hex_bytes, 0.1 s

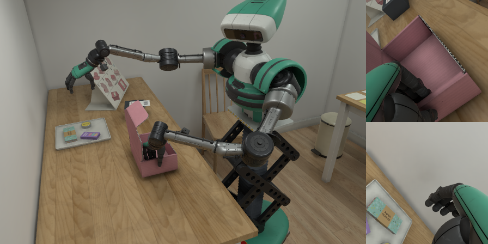R -480 491 1264, -18 94 30, -90 -4 -44, 80, tips 15 -1 124, 21 94 125, 4 94 125, -13 95 122, -28 96 107. L -113 691 955, 0 100 0, 30 0 -95, 3, tips 14 -35 124, 20 -53 126, 3 -54 125, -12 -54 120, -28 -52 109. Base. Camera 1605, -1 47 88, 100 2 0

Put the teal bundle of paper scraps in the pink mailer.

8008008008008008002AF800800800800800800800800800800800800800800800800800800800800800FFF80080080080080080080080080080080080080E8087F888D7B47FF
